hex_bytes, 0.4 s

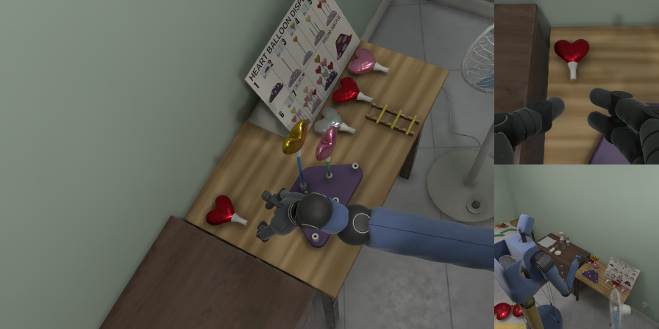R -156 1347 502, -46 84 29, 56 3 83, 27, tips 0 -26 176, 15 24 178, -15 24 178. Base. Camera 1526, -14 89 43, 99 16 0

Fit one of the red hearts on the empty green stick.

9D177DBC57BB44A7EED18800800800800800800800800800800800800
